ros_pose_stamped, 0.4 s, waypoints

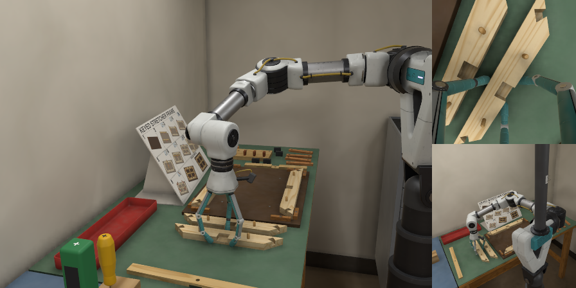R 548 79 12, 0 0 -100, 21 98 0, 56, tips 0 -36 199, 29 18 199, -29 18 199. Base. Camera 446 1044 556, 11 -96 -27, -99 -11 -2
pose: {position: {x: 0.5476, y: 0.0790, z: 0.0120}, orientation: {x: 0.104, y: 0.995, z: -0.001, w: 0.002}}
gripper: {position: 0.0561}
thumb: {thumb_x: 0.0000, thumb_y: -0.0361, thumb_z: 0.1991}
index: {index_x: 0.0287, index_y: 0.0177, index_z: 0.1986}
middle: {middle_x: -0.0287, middle_y: 0.0176, middle_z: 0.1987}
base: {forward: 0.0000, left: 0.0000, turn_left: 0.000}

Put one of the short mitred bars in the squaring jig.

pose: {position: {x: 0.5475, y: 0.0789, z: 0.0128}, orientation: {x: 0.104, y: 0.995, z: -0.001, w: 0.002}}
gripper: {position: 0.0326}
thumb: {thumb_x: 0.0000, thumb_y: -0.0214, thumb_z: 0.1961}
index: {index_x: 0.0187, index_y: 0.0069, index_z: 0.1959}
middle: {middle_x: -0.0190, middle_y: 0.0057, middle_z: 0.1961}
base: {forward: 0.0000, left: -0.0002, turn_left: 0.000}
